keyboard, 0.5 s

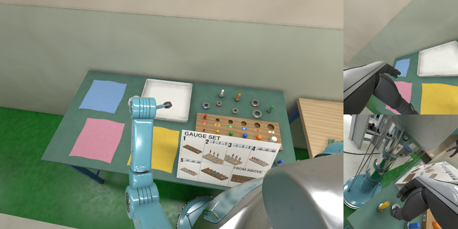R 561 893 163, 0 100 0, -100 0 0, 30, tips 15 24 125, 21 69 125, 4 69 125. L -137 643 388, 0 100 0, 55 0 -83, 96, tips 15 12 123, 21 -106 124, 4 -106 125. Base. Camera 1834, -2 86 52, 100 2 0

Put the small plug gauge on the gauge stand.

R> d1 f42 s11
